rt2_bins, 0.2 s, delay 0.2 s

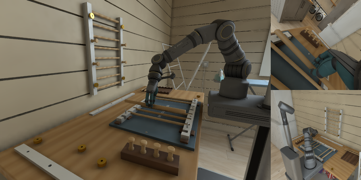R 414 376 96, 0 0 -100, 4 100 0, 11, tips 13 27 105, 18 50 105, 3 51 105. Base. Camera 211 922 309, 45 -86 -24, -88 -47 0

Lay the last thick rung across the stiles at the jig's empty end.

0 126 134 117 128 128 128 255 128 128 128 128 128 128 128 128 128 128 128 128
